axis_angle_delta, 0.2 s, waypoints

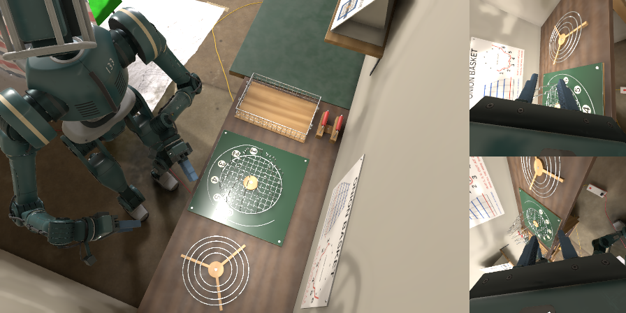R 443 -215 231, 38 64 -67, -44 -51 -74, 40. L 457 32 193, 88 -24 -42, -43 1 -90, 40. Base. Camera 824 -217 1297, -26 33 -91, 75 66 3

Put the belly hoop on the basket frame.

right position: 0.0 0.0 0.0; rotation: -0.86 0.49 0.17 0.1
left position: 0.0 0.0 0.0; rotation: -0.68 -0.13 -0.72 0.1
base: -0.1 0.3 -1.7
